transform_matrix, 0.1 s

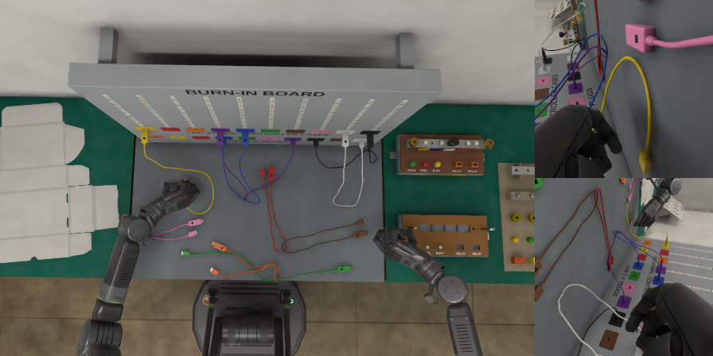R 409 -422 163, 81 0 -59, 0 100 0, 17, tips 17 25 107, 17 69 108, 7 44 75, -10 40 66, -21 40 59. L 545 201 27, 81 -1 -59, 1 100 0, 21, tips 16 -21 107, 17 -70 108, 7 -44 74, -10 -40 66, -21 -40 59. Base. Camera 402 -62 1275, 13 -1 -99, 1 -100 1
right matrix: -0.587 -0.001 0.810 0.409 -0.002 1.000 -0.001 -0.422 -0.810 -0.002 -0.587 0.163; gripper: 0.017; thumb: 0.017 0.025 0.107; index: 0.017 0.069 0.108; middle: 0.007 0.044 0.075; ring: -0.010 0.040 0.066; little: -0.021 0.040 0.059
left matrix: -0.589 0.007 0.808 0.545 0.001 1.000 -0.008 0.201 -0.808 -0.004 -0.589 0.027; gripper: 0.021; thumb: 0.016 -0.021 0.107; index: 0.017 -0.070 0.108; middle: 0.007 -0.044 0.074; ring: -0.010 -0.040 0.066; little: -0.021 -0.040 0.059
base: 0.000 0.000 0.000

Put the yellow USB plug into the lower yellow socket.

right thumb: 0.017 0.025 0.106; index: 0.018 0.070 0.107
left matrix: -0.589 0.006 0.808 0.545 0.001 1.000 -0.006 0.202 -0.808 -0.003 -0.589 0.025; gripper: 0.018; thumb: 0.016 -0.021 0.106; index: 0.017 -0.067 0.107
